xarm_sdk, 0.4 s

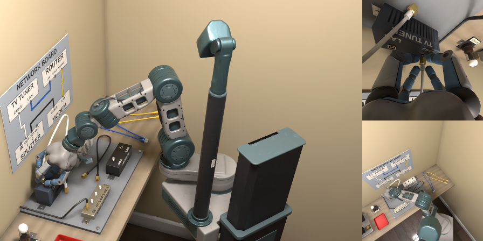R 302 576 120, 21 55 -81, -47 78 41, 27, tips 0 -23 157, 23 0 157, 0 23 158, -23 0 157. Base. Camera -910 912 1312, 64 -47 -61, -55 -83 7
arm.set_servo_cartesian([302.1, 576.3, 119.6, 153.3, 25.1, -161.3])
arm.set_gripper_position(144)
arm.move_thumb(0.0, -23.0, 157.3)
arm.move_index(23.3, 0.0, 157.5)
arm.move_middle(0.0, 23.1, 157.9)
arm.move_ring(-23.1, 0.0, 157.5)
base.move(0.0, 0.0, 0.0)

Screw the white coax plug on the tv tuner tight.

arm.set_servo_cartesian([305.3, 576.0, 116.9, 152.7, 24.7, -130.4])
arm.move_thumb(0.0, -23.9, 158.1)
arm.move_index(23.0, 0.0, 157.3)
arm.move_middle(0.0, 23.1, 157.8)
arm.move_ring(-22.6, 0.0, 157.5)
